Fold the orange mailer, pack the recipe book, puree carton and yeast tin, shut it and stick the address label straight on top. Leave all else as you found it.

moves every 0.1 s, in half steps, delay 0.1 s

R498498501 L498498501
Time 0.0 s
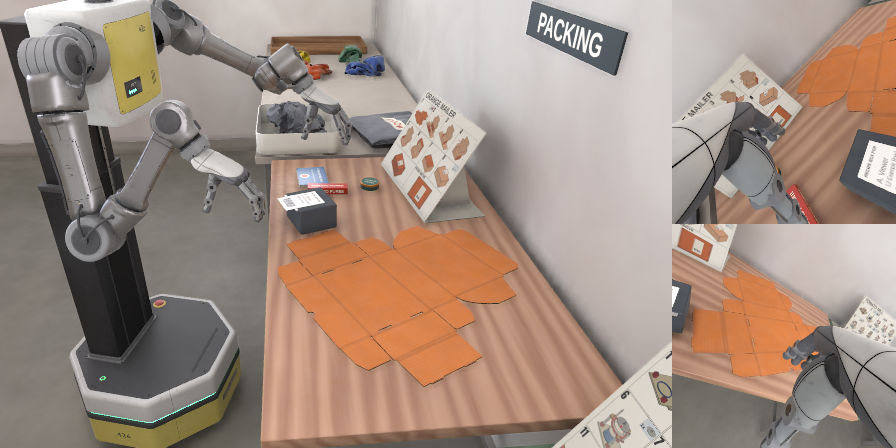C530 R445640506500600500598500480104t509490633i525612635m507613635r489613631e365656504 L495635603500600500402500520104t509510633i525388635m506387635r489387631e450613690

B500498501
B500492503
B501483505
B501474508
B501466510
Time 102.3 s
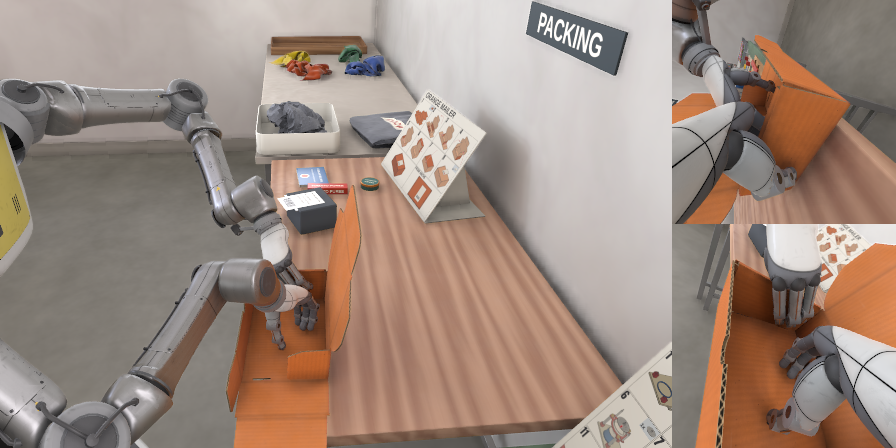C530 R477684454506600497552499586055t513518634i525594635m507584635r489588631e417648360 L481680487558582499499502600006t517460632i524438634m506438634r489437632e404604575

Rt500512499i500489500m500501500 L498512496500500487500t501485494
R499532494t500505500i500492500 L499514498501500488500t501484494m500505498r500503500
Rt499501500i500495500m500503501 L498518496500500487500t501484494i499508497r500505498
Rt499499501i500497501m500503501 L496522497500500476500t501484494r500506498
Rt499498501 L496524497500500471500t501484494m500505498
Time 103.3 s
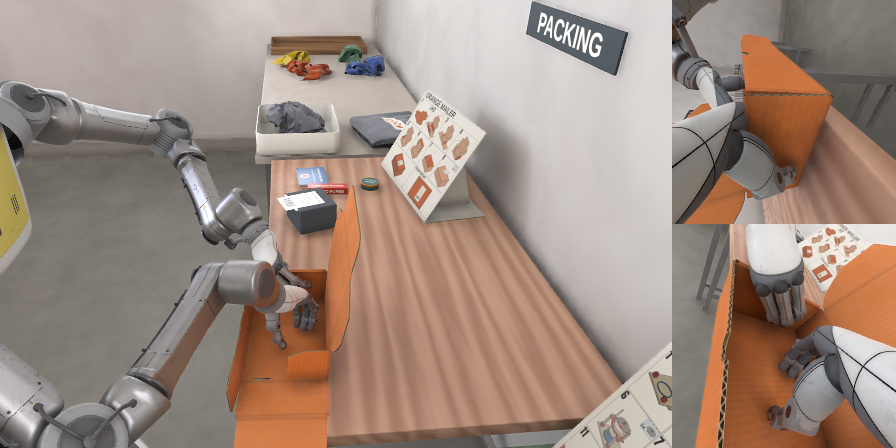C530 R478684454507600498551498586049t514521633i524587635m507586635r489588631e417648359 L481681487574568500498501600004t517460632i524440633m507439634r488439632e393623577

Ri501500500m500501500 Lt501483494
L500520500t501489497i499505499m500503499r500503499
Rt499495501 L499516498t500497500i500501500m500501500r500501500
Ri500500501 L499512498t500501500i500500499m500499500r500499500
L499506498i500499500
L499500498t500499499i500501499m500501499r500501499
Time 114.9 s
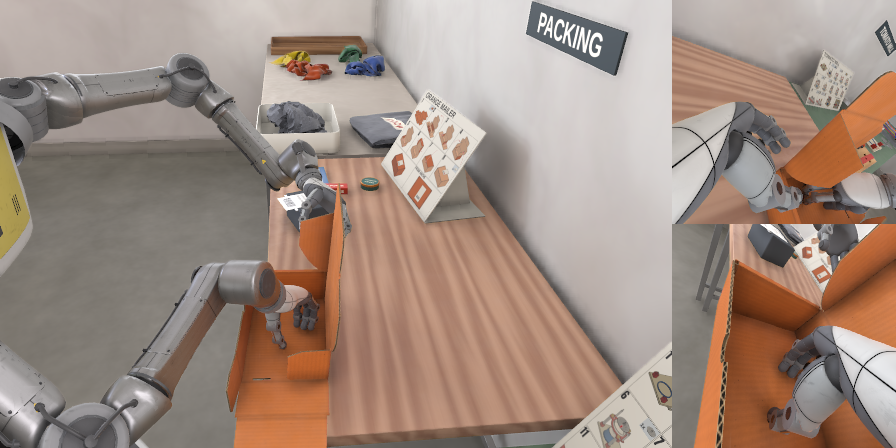C530 R478684454507600498551498586051t513519633i524586635m507587635r489588631e417648359 L489650503474544414404483520056t513485634i525414636m507413635r489412631e404584578

R493502490t499496501m500501500 L411500500528520480500
R488462493t499493501i501502500m500502500r500501500 L410498492527522478500
R481418493 L407496491526522479500
R473386495 L406494489527520478500
R469388490 L413496484527520478500
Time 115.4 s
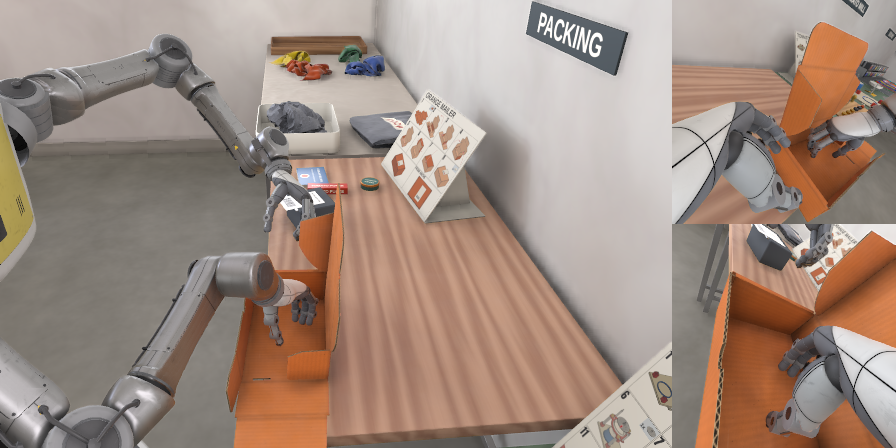C530 R476674453507600498551498586058t513514634i525588635m507588635r489588631e420644356 L467652504471567431406494534056t513486634i525414636m507413635r489412631e391574587

R460410466503508496500i500499500 L434500467527522478500
R451438437508518494500t500501500m500499500 L456504450526522479500
R442474410511526490500 L481506427526520479500
R441498397513530490500r500499500 L498506410527520478500
R439510394513532490500 L506506404527520478500
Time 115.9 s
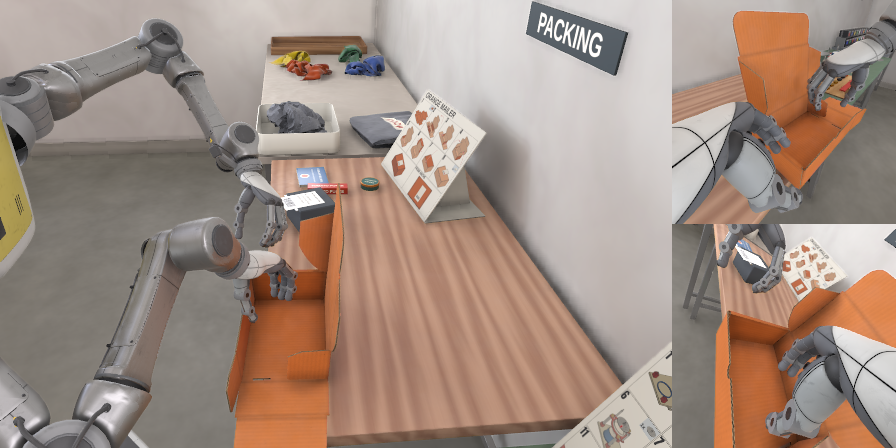C530 R464657440513599503562490578058t513514634i525588635m507588635r489588631e410646341 L455653493477586454413503549056t513486634i525414636m507413635r489412631e396566582

R438514396512532488500t500501500i500499500m500499500 L509506405527520478500
R435520404512532488500 L513510410527520478500
R433532419512532488500i500499500r500499500 L518514416527520478500
R433550441512534488500 L529526431527520478500
R431564466512532488500t500501500i500499500m500499500 L542538449527520478500
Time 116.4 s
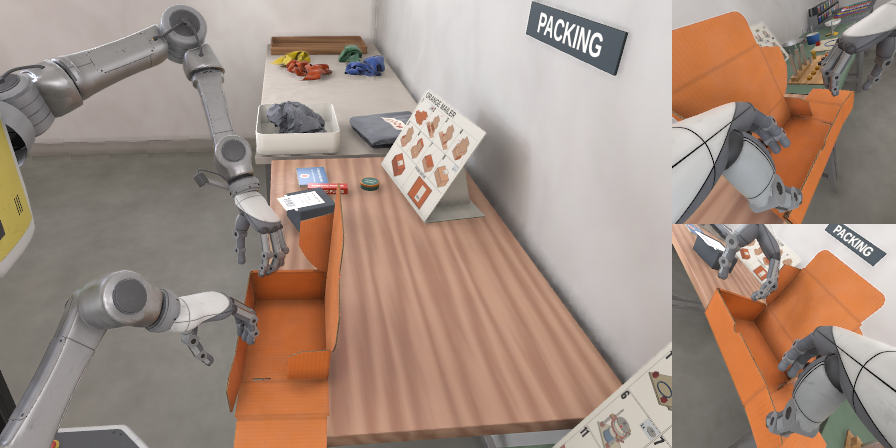C530 R449662417525596509579474555056t513515634i525587635m507587635r489587631e375658328 L459657472488597480424505565056t513486634i525413636m507413635r489412631e417556558

R432572481512532488500t500505500i500498500 L554550464527518476500
R434572487510530489500t500501500i500499500 L557556471525518477500
R442562490508526489500 L552560478520514482500e547532425
R455548493507520492500 L542562487514510487500e535540444
R474528497505512496500 L531562494e524554471
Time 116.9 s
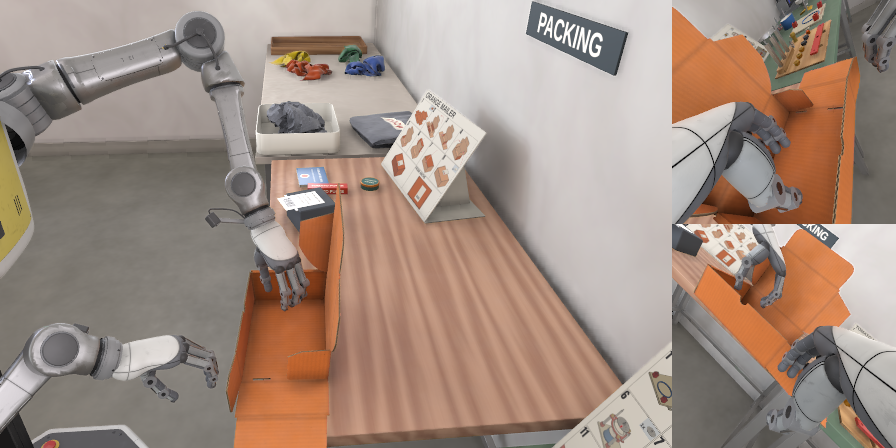C530 R435677413536593511587462532053t513517634i525586635m507586635r489587631e342669336 L472669464503600500434502576056t513486634i525413636m507413635r489412631e429558540

L520560500503502496500e515560491
L510554502e511562499
L503550501
L498542501
R497498499 L498532501500500500500t500499500
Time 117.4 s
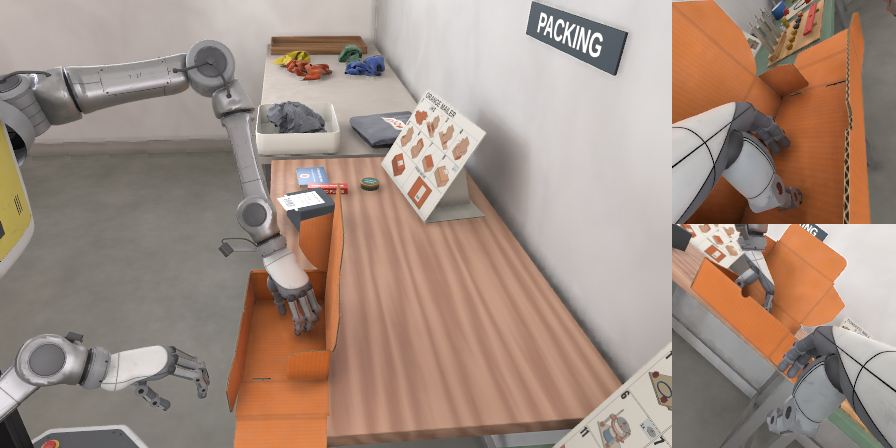C530 R432681412539592511588460527053t513516634i525586635m507586635r489587631e333670339 L478684464506600503437502577056t513486634i525414636m507413635r489412631e433571536

L497534504
Lt501497500i500498500
Lt501496500
Lt501495500i500497501
Lt501494501
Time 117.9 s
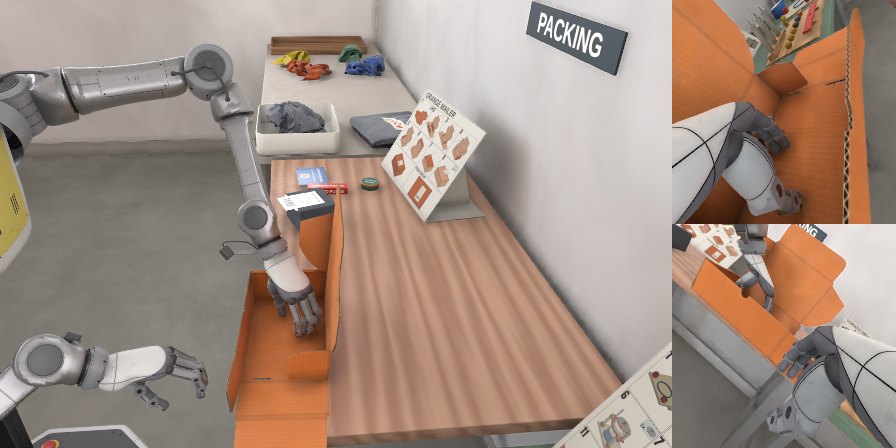C530 R432680412539592511587460527053t513516634i525586635m507586635r489587631e334670339 L478684463506600503436501577058t512489633i525415635m507413635r489412631e433572536

Lt501493501i500496501
R503502501 Li500496501
R504502500 Lt501493501i500496501
Lt501492500
Li500496501
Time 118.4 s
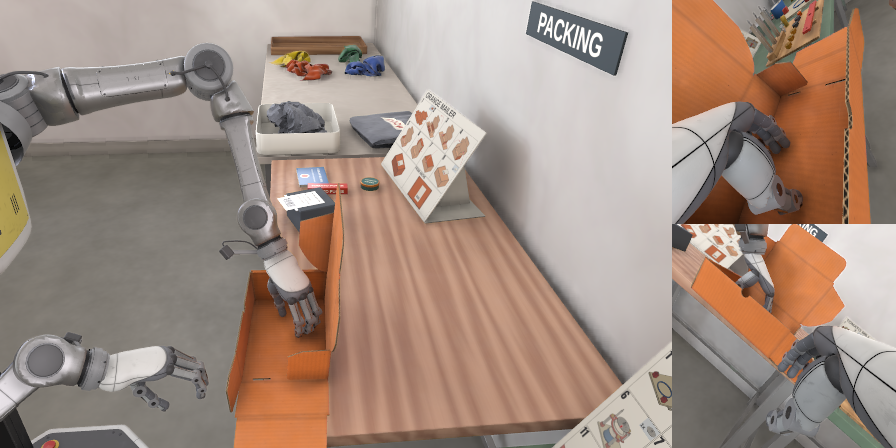C530 R432681412539592511587460527053t513516634i525586635m507586635r489587631e334670339 L478684463506600503437501577058t512488634i525414635m507413635r489412631e433572536

R503500501 Lt501491500i500495501
hold
R508498498498500501500
R518494496498502505500 L497538504t502491500
R534492488499506507500 Lt502490500i500495501
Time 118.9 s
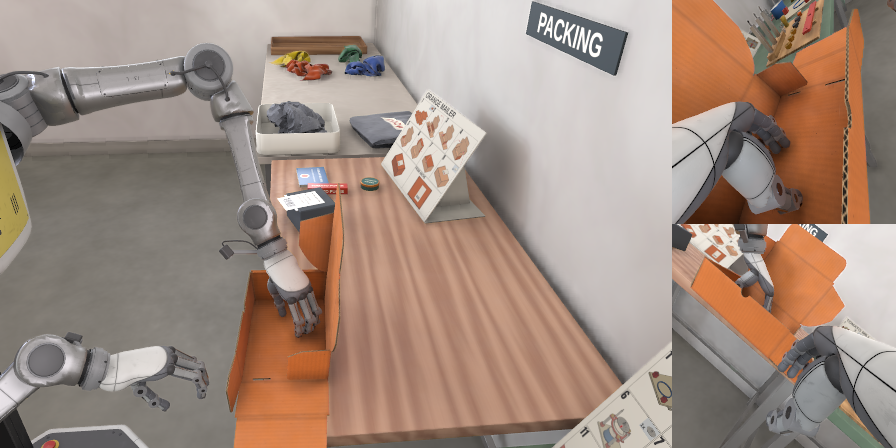C530 R433680412539592510587460527053t513516634i525586635m507586635r489587631e335670339 L478684463506600503437501577057t512487634i525414635m507413635r489412631e433572536

R551494476500514504500
R563496475499520503500
R570496489498522505500 Lt502489500
R572494508498524510500e584526558
R570494527500526513500e594526577 Li500494501
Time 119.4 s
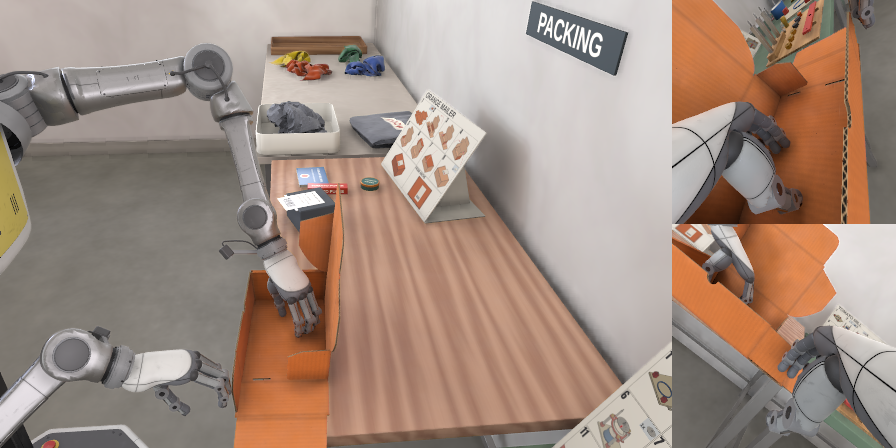C530 R445679407535593506592464516053t513516634i525586635m507586635r489587631e346673343 L478684463506600503437502577057t512487634i525414635m507413635r489412631e433573536

R562492542499530516500e594526597 Lt502488500
R550492554500532518500
R535492565501530522500t500502500i500499500r500498500
R522492571502528523500t500506500i500497500m500498500e585498601 L497540504t502487499
R515492566502522519500t501518497i499491499m500495499r500496500e581488573 Li500494500
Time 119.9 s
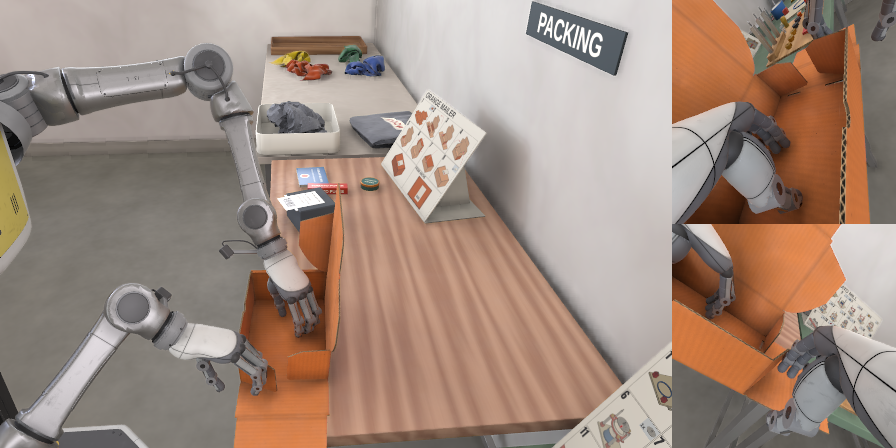C530 R458677418522598499597478492053t513516634i525584635m507586635r489587631e369679368 L478684463506600503437502577057t512487634i525414636m507413635r489412631e433573536

R509494551501514515500t503532492i499483497m500490498e555488551 Li500494500
R505498535501506511500t503531491i499483496m500489498r500495500 Li500494500
R501498526501500506500t501522493i500486497m500491499r500492500
R501496526502496504500t501520494i500489498m500493500r500492500 Lt502487500
R501496526501494502500t500515496i500493499r500491500 Lt502486499
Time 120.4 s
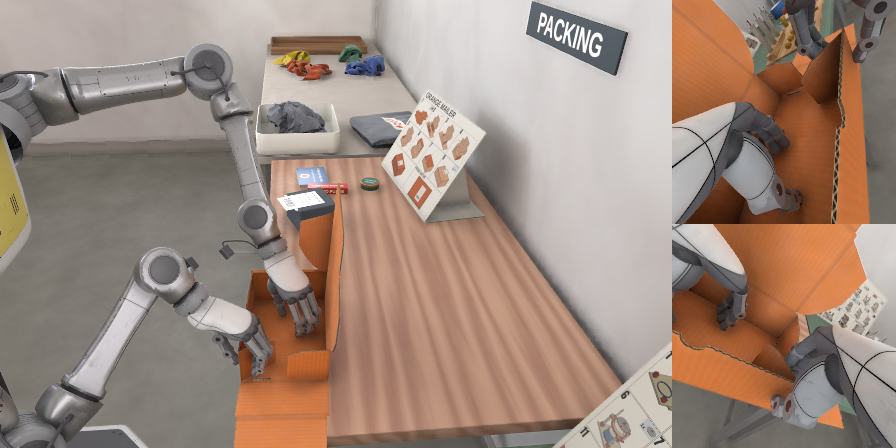C530 R458676428509600498598490480020t516535632i524569633m507574633r489580631e381677380 L478684463506600503437501578057t512487634i525414635m507413635r489412631e433573536

R501496522503490501500t500514495 Lt502485499
R502498519502488499500t500511497i500498500m500497500r500495500
R501498515500486500500t500512496i500498500r500495500
R501498515500486500500t500511497m500497500 Lt502485499i500494501
R501500513502486499500t501521492i499492498m500496499r500497500e506498484
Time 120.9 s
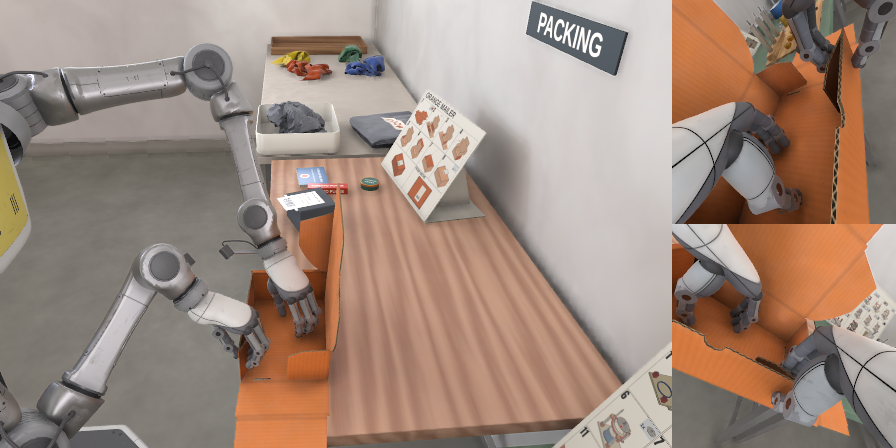C530 R457676432508600498599492488011t517539632i524563633m507568633r489569631e381676381 L478684463506600503437501578057t513486634i525413635m507413635r489412631e433572536

R501500511502486499500t502524489i499490496m500495498e510496475
R500500509500486500500t503531484i499487494m499493497e512494474
R502498510500486500500t503531483i499487494 Lt503485500
R502498510502486499500t503532483i498483493m500494499r500497500 Li500494502
R501498511502486499500t503533483i497482493r500496500 Lt503484500
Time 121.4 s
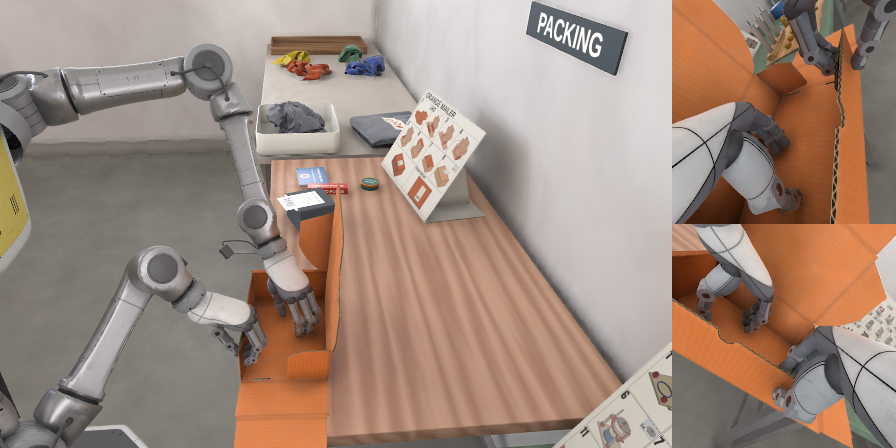C530 R457676433508600499600492499002t518543631i524561632m506561631r489566631e383675375 L478684463506600503437501578057t513486634i525413635m507413635r489412631e433573536

R501498513502486499500t503533482i497480492m500494499r500496500
R501498513500484500500t503534482i497478491m499493498r500496500 Lt503483499
R501498513501486502500t503534481i498477490m499492497r500496500 Li500493500
R500500513t504536480m500492497 Lt503483498
Rt505537480i494478490
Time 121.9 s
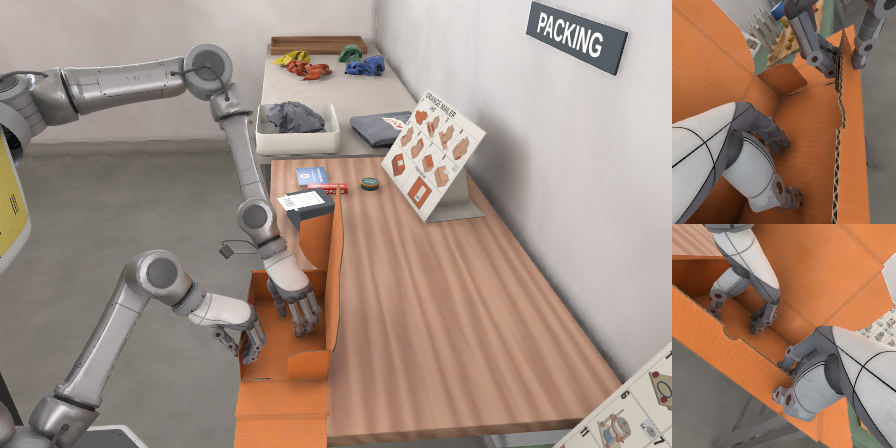C530 R457675433509600499599492509001t517543632i527561634m506559632r489561631e384675372 L478684463506600503437502578057t512487635i525414636m507413635r489412631e433573537

Rt504536480 Lt503482498
R501500511502500499500t503530485i499481492m500494497 Li501493500
R502502510502506499500t501522490i502485494m500496498
R502502510502510499500t501512495i502492497m500498499
R504502509501510502500t500501500i498500500m499500500
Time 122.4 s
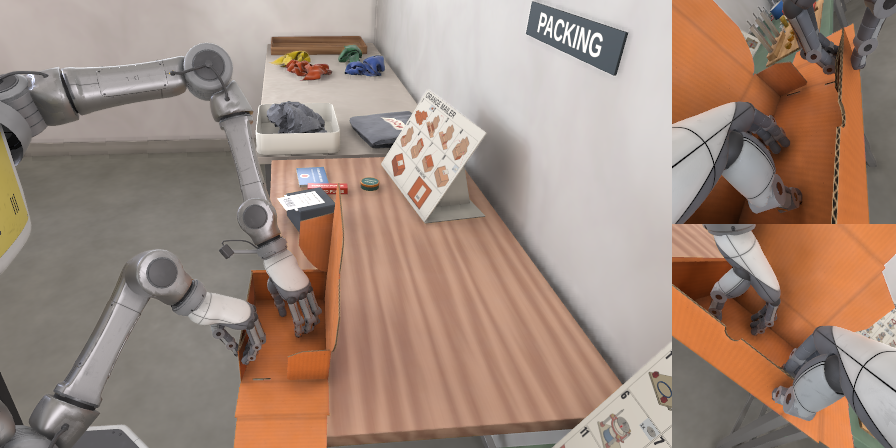C530 R456675433509600500599491508001t517543632i522562634m506559633r489559631e383675373 L478684464506600503437501577057t513486634i525413635m507413635r489412631e433572536

R503504507501510502500t500501500m499500500 Lt503482498
R504504505502512499500t500501499i498501500m500501500r500501500 Li500494501
R504504500502512499500i499501500
R504504500500512500500r500502500
R505504497500512500500t500500499i499504500m501504500r500504500 Li500496501
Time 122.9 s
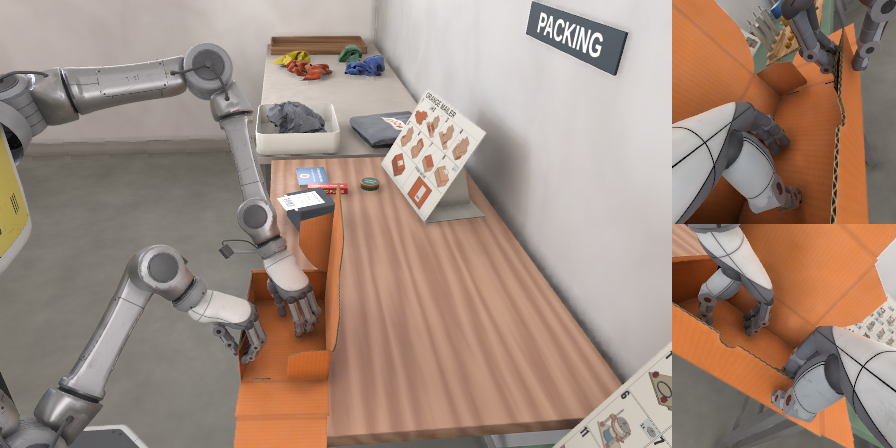C530 R457675434509600500600491498006t517540633i520563635m506561633r489560631e383675377 L478684464506600503437501577056t513485634i525412635m507413635r489412631e433572536

R506504495500512500500t499493500i501509500m501510501r500510500 Lt503484498
R508504494500512500500t499494500i501506500m501507501r500508500
R507504492500514500500t498490501i502508501m500507501r500510500 Li499497501
R506504490500514500500t499494501i502505501
R506502489500512500500t499493501i502510501m500506501r500507500
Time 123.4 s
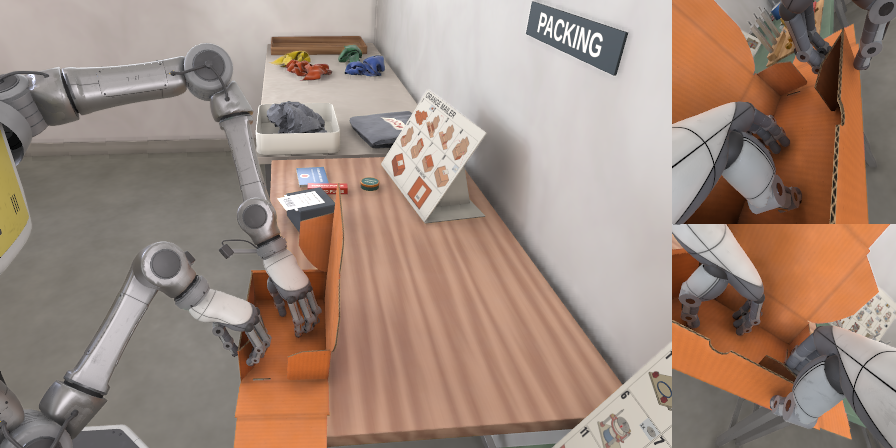C530 R458676433509600499599491487022t516532633i521571635m507570634r489570631e383676380 L478684464506600503437502577056t513485634i525412636m507413635r489412631e433573537

R507502486502508499500t499497501i503507500r500503500
R508504483501504497500t499495501i504509500m500506501r500505500
R507504477500500496500t500497500i502503500m500503500r500503500e495500476 Li499497500
R504504471497498495500t499495500i500503500m500506500r500506500e493500466
R501506460497492488500t500497500i499500500m500503500r500502500e478502444 Lt503484499i500498500
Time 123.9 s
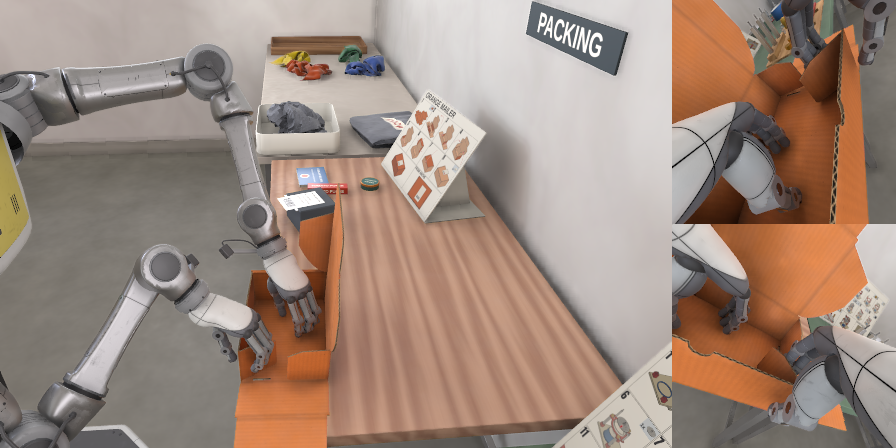C530 R459676429510599499597489480040t514524634i526583636m507578636r489578631e382676379 L478684464506600502437502578056t513485634i525412636m507413635r489412631e433573537

R499508445498484481500t499495500i500503500m500505500r500505500e457502414
R500506438501480473500t500497500i500502500m500502500r500502500e443498397
R504502443503482468500t499495500i500505500m500505500r500505500e436492397
R507500450504484467500t500498500i500502500m500502500r500502500 Lt503483499i499498501
R508502452504484467500t499496500i500503500m500503500r500504500 Li499498501
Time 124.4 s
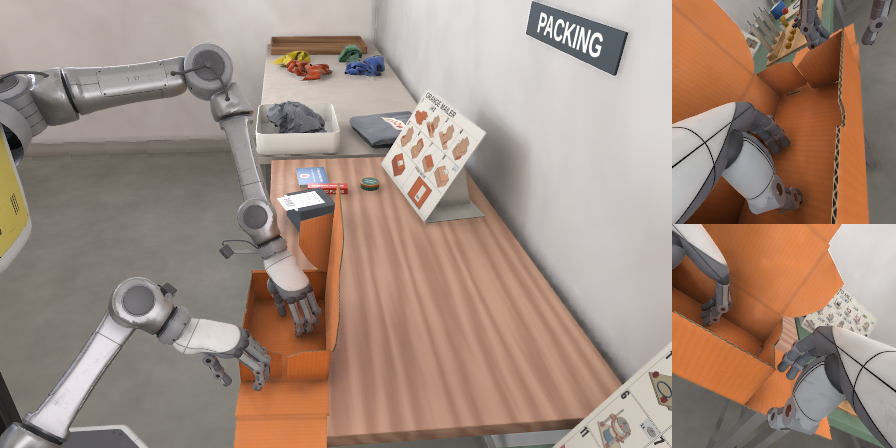C530 R459676417529596500595471492050t513519634i525586636m507583635r489583631e372676358 L478684464506600503437501577057t513486634i525413635m507413635r489412631e433572536

R505502454506484466500m500502500
R497504457505484464500i500501500
R489506459505484464500r500501500
R483508459505484464500i500499500r500501500 Lt503482499i500498501
R476508463506482466500t500499500m500501500
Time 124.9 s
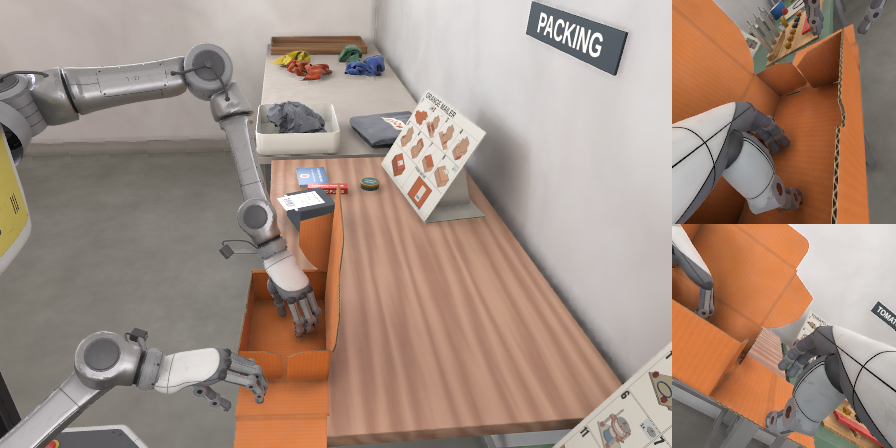C530 R459676405558581510581441505057t513515634i525589636m507587635r489587631e347670338 L478684463506600503437501578057t513486634i525413635m507413635r489412631e433573536

R471510467505482464500 Li500499501
R476506472504486467500r500501500
R481514478503488474500e392534608
R492514484504490480500
R492522484501490484500t500499500i500501500m500501500r500501500
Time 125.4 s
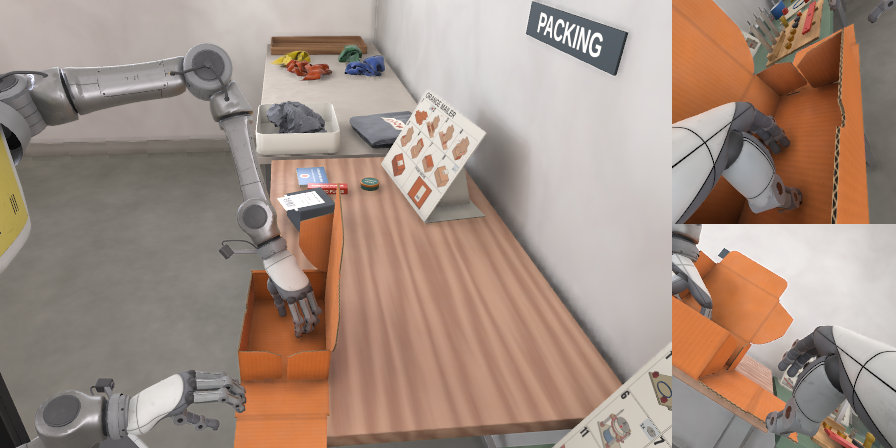C530 R454675398575563521562422511058t513514634i525588636m507588635r489589631e325673347 L478684464506600503437501577056t513486634i525413636m507413635r489412631e433573536

R493534481502490481500e469528731
R496540482505486473500e507512660
R507538486507486472500e527506576
R512530488504490476500e527506516
R512520492e518506496
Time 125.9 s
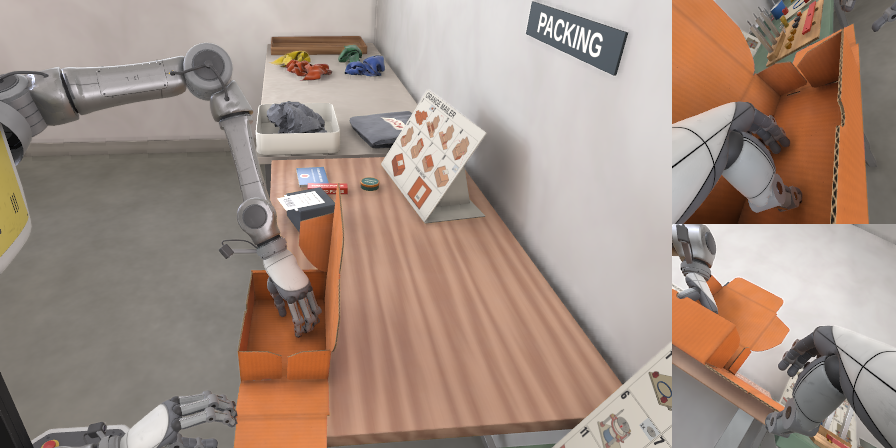C530 R452682395583546531544411515059t512513634i525589636m507589635r489589631e319679390 L478684464506600503437501577056t513485634i525412636m507413635r489412631e433572536

R509510496500498496500e508504494
Lt503483498
R504502500 Li499500500
hold
hold
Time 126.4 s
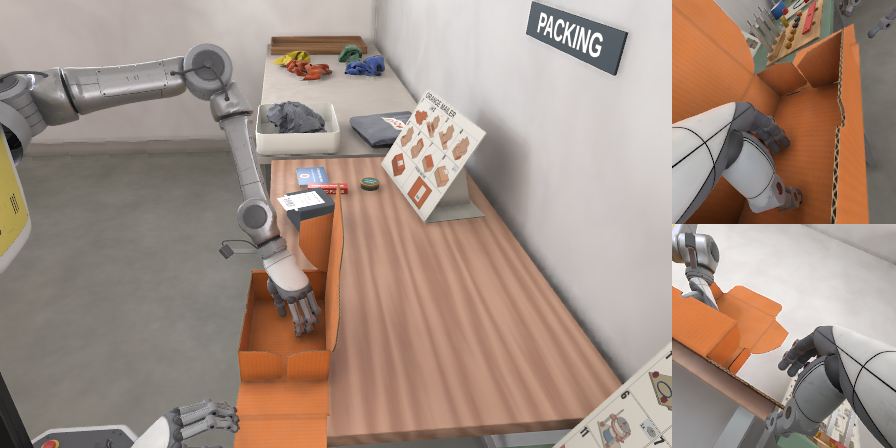C530 R453684394585541533537409515059t512513634i525589636m507589635r489589631e321680390 L478684464506600503437501577056t513485634i525413635m507413635r489412631e433573536

hold
R505504497
hold
R504504500
hold
Lt503483499i499501501
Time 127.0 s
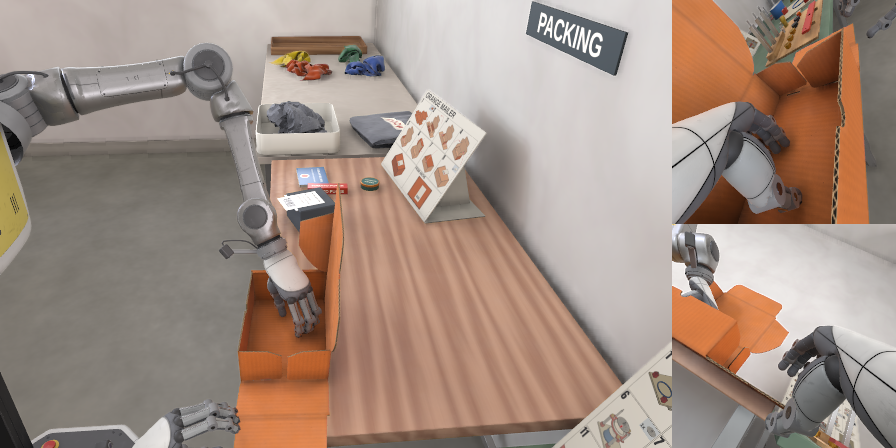C530 R453684394585541533538409515059t512513634i525589636m507589635r489589631e322680390 L478684464506600503437501578056t513486634i525413635m507413635r489412631e433572536

R506502504t500498500i500502500m500502500r500502500
R509504515e500500496
R517504527t500497500i500502500m500502500r500502500e505502491
R530504535i500502500m500502500r500502500e515504491 Li500501500
R544502532t500498500m500502500r500502500e532508492
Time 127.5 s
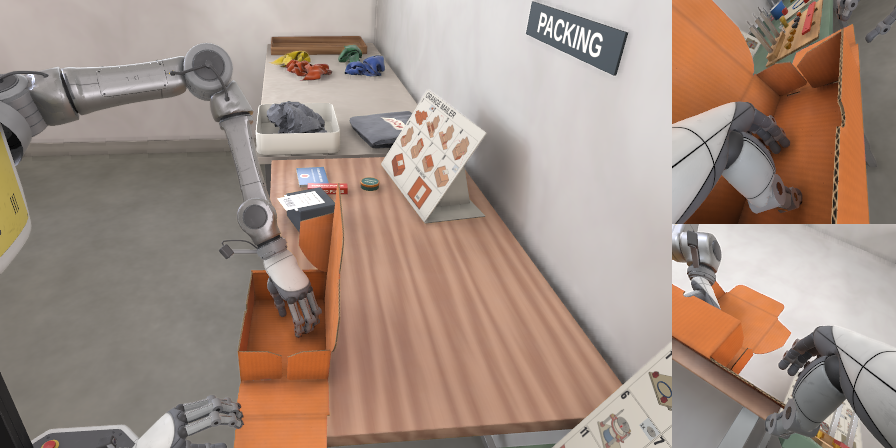C530 R455684397585541533538409515063t512512634i525590636m507590635r489591631e322680389 L478684463506600503437501578057t513486634i525413636m507413635r489412631e433573536

R553494519e542510487
R551480505500502504500t500498500i500502500m500502500r500502500
R533458500499502507500
R515440499499502507500t500497500i500503500m500503500r500503500
R507432506498504510500t499497500i500503500m500503500r500503500
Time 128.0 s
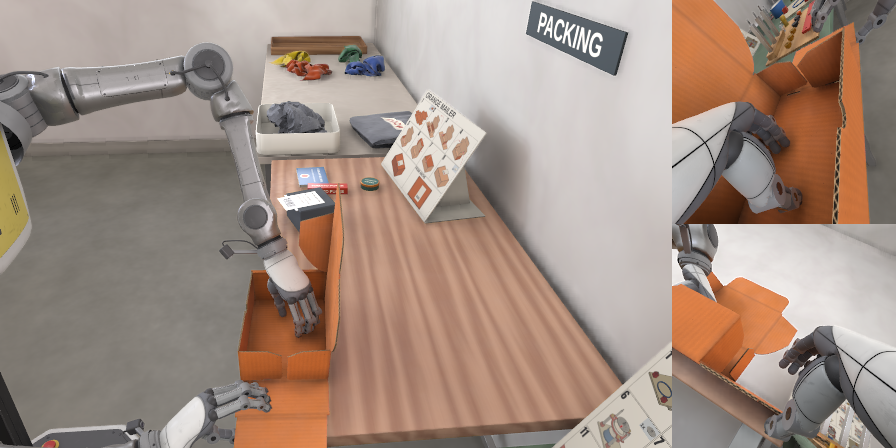C530 R465680401584543532540410515068t512509634i525593636m507593635r489594631e330682384 L478684463506600504437501577057t513486634i525413635m507413635r489412631e433572535

R511432515499504512500t500497500i500503500m500503500r500503500 Li499501501
R511434524499504512500t499496500i500504500m500504500r500504500
R512436530500506513500t500497500i500504500m500504500
R513442536502512514500t500497500i500504500m500504500r500504500
R515450537505520515500t500498500i500504500m500504500r500504500
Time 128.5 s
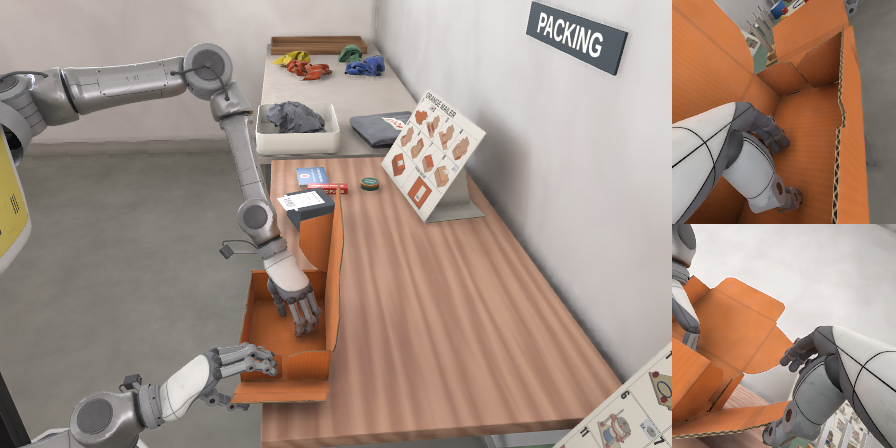C530 R467662406580552528551415513083t510499634i525599636m507599635r489599631e340677353 L478684463506600503437501577057t513486634i525413635m507413635r489412631e433572536

R514460540509528518500t500498500i500504500m500504500r500504500
R513466542509532520500i500504500m500504500r500504500e565512540
R511474543511532519500t500501501i500503500m500503500r500503500
R512482539512528516500t500503501i500501500r500501500 Li500501501
R508496532512522516500t501505501e529516575
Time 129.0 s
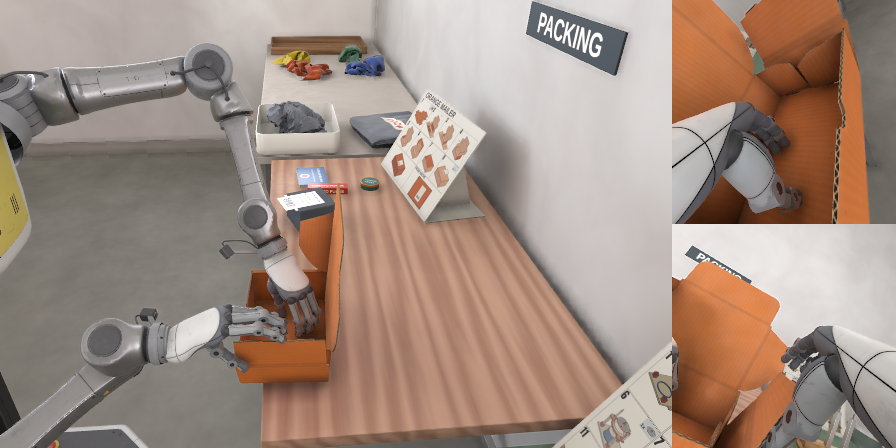C530 R469653416577562514564423492096t509492633i525605636m507604635r489605632e355680364 L478684463506600503437501578057t513486634i525413635m507413635r489412631e433572536

R507506519511514515500t501507501i500498500m499497500r500498500e525506539
R504516509509504515500t500506501i500499500m499499500r500497500
R504524505509494514500t501516502i499493501m500495500r500495500
R503534505505484506500t501532500i499483501m500491500
R501538506503476501500t501532499i499482501m500490500r500498500
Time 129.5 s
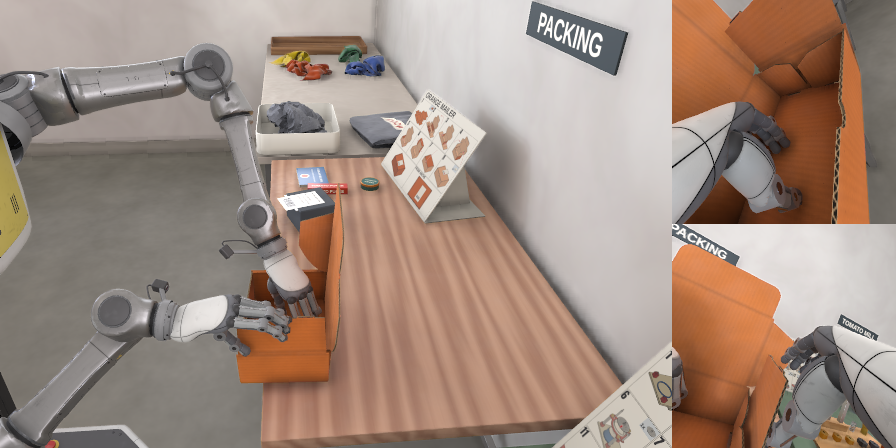C530 R469655420570570515571432482086t510501634i525602636m506603635r489602631e358681368 L478684463506600503437502577056t513486634i525413636m507413635r489412631e433573536

R498536505502468495500t502534494i499480498m500488499
R498526505503466492500t500520495i500489498m500493499
R500520504503472492500t497499499i500501499m500500499r500501500 Lt503482498
R501514502502480495500t494473503i501515500m500509500e495486461
R501508502t494464503i501520500m500511501e498492477 Li499500500
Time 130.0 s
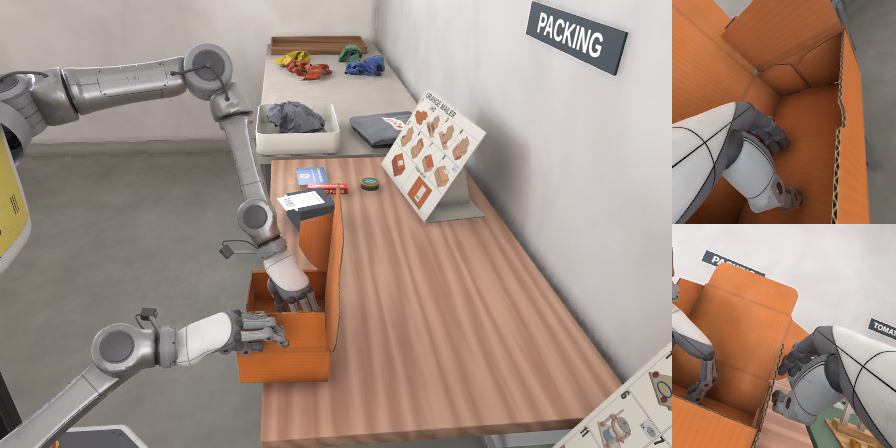C530 R468662422567566534571429499036t516534632i524582635m506590634r489600631e354677353 L478684463506600503437502577056t513486634i525413636m507413635r489412631e433573536

R503504501501496497500i501518500
Ri501512499
Ri501507499 Li500501500
R504500500
hold
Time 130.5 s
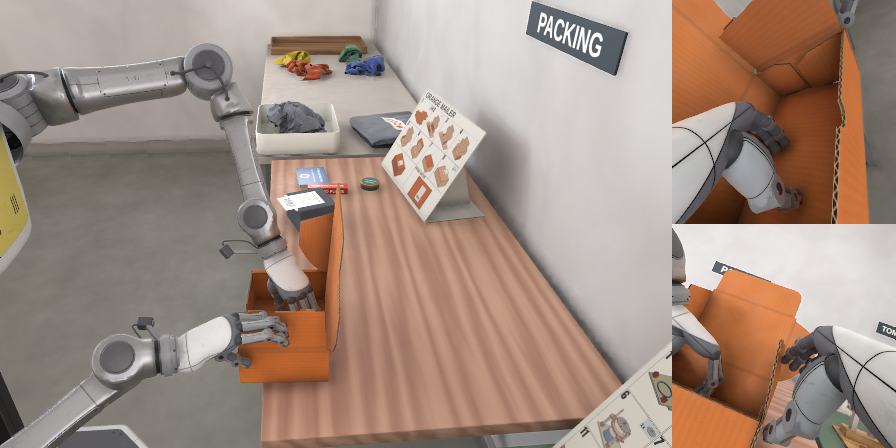C530 R468662422567565536569428501083t511503634i525603635m506600635r489601631e353677352 L478684463506600503437501578056t513486634i525413635m507413635r489412631e433572536

Ri501501500
Ri501500500
R504500500
Ri500499500
Ri500499500
R503502501i500499500 Li499501501
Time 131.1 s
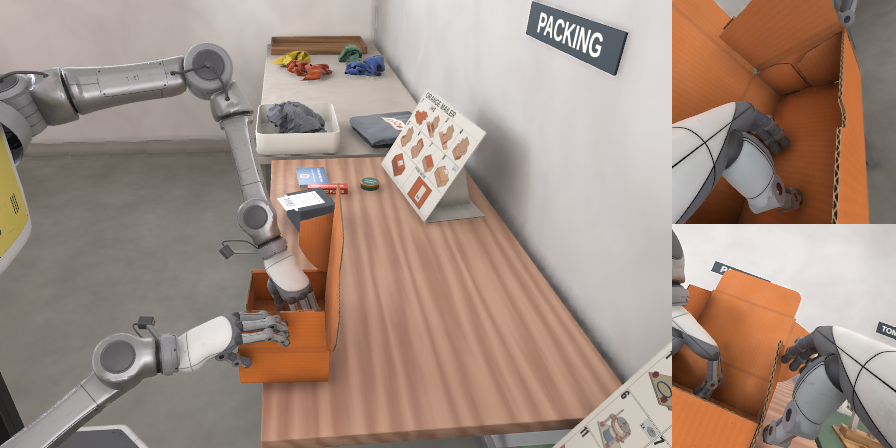C530 R468662422567565536569428501083t511502634i525602635m506600635r489601631e354676352 L478684463506600504437501577057t513486634i525413635m507413635r489412631e433572535

Ri500499500
R504504503497494504500i500499500
R504504505492486506500i500498501
R505504506487478506500
R506504508485470509500t500499500m500501500
R505506511483466510500 Li500502501
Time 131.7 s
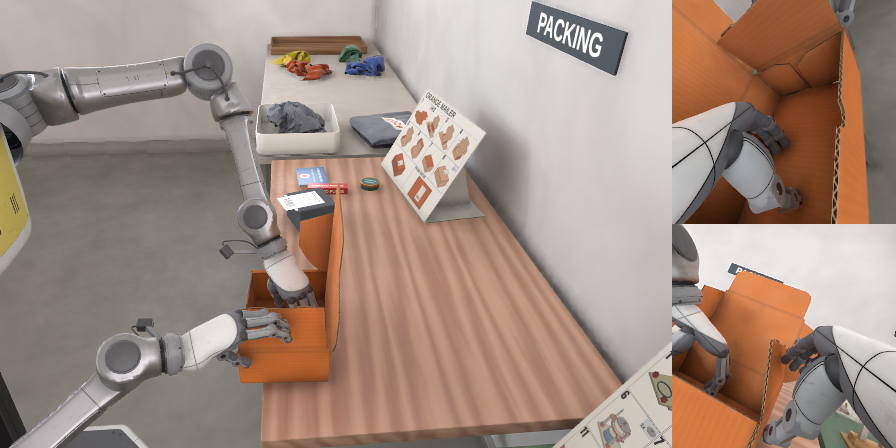C530 R468662424561569539571431513083t511502634i524602636m506600635r489601631e360672344 L478684463506600503437501578057t513486634i525413635m507413635r489412631e433572536

R506506513483466510500i501497500
R506506513481466511500
R506506513480468514500i502499500m500499500
R508506512477470517500i501500500m500500499
R510508511475474518500t500505501i501497501m500498500r500499500
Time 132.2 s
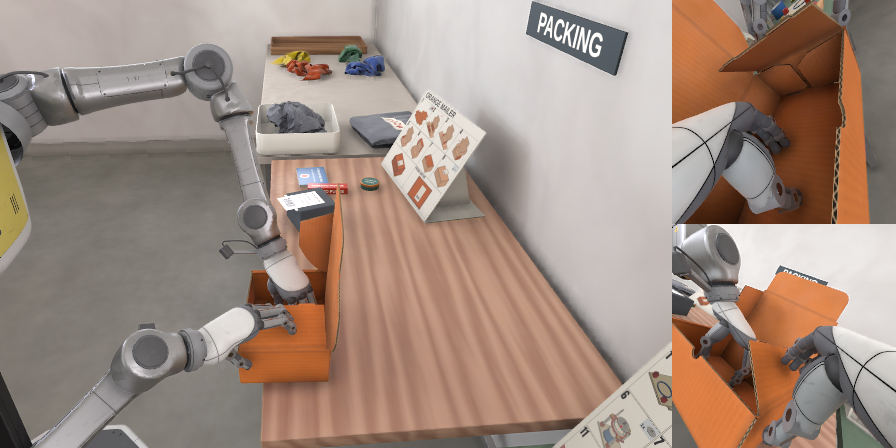C530 R468664427541581542569442544084t510501634i524602635m506600635r489601631e380652324 L478684463506600503437502577057t513486634i525414636m507413635r489412631e433573536

R511508510474476519500t500515501i500491501m500496500 Lt503481499
R510510513474476519500t501524499i500486501m500493500r500498500 Li499501501
R510510513474474519500t501530497i499481500m500492500
R510512511475474516500t501526495i500481499m500491499r500493500e585388507 Lt503481498
R513508509481470511500t501519496i500485498m500490499r500493500e571396511
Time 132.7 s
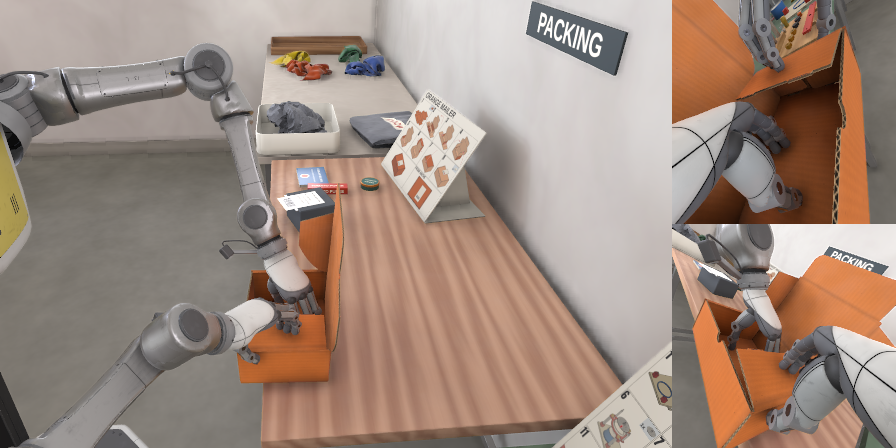C530 R469667429518595527563468571053t513519634i524586636m506591635r489598631e408620318 L478684463506600503437502577057t512487634i525414636m507413635r489412631e433573536

R519504509490464507500t500514497i500491498m500491499r500492500
R523502507497462504500t500508498i500498499m500496500r500496500 Li500499500
R523502507498460501500t499502500i501503501r500495500
R523504507498462501500t499493500i501510501m500505501r500498500
R519504511499464503500t498488501i501512501m500510502r500503500 Lt503481498
